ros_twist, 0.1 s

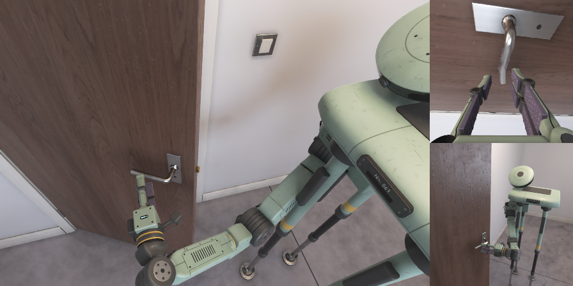R 243 616 1026, 100 1 -5, -5 -9 -99, 36. Camera -136 567 1638, 60 -24 -76, -28 -96 8

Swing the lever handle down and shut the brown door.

twist: {linear: {x: 0.127, y: 0.013, z: -0.006}, angular: {x: -0.04, y: -0.01, z: 0.02}}
gripper: {position: 0.034}
